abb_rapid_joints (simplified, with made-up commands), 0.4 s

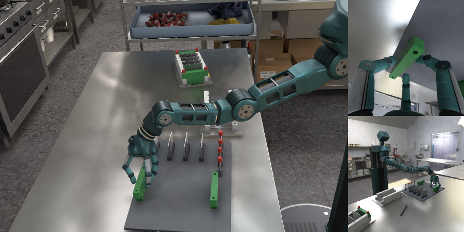R joints -18 66 37 0 -59 -151, 717 252 63, 2 34 -94, -100 8 0, 50, tips 0 -33 152, 29 17 153, -28 16 153. Torso joints 561. Base. Camera 490 1200 953, 9 -83 -55, -100 -7 -6
MoveAbsJ [-17.6,65.9,36.5,0.2,-58.6,-150.6], v10, fine, tool0;
g_MoveTo 49.6;
Set_thumb [0.0,-33.1,152.4];
Set_index [29.0,16.7,152.7];
Set_middle [-28.3,16.3,152.8];
Set_torso [560.9];
Set_base [0.0,0.0,0.0];

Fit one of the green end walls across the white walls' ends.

MoveAbsJ [-17.6,65.9,36.6,0.2,-58.6,-150.6], v10, fine, tool0;
g_MoveTo 33.0;
Set_thumb [0.0,-24.7,152.4];
Set_index [21.0,12.0,152.8];
Set_middle [-20.3,11.6,152.8];
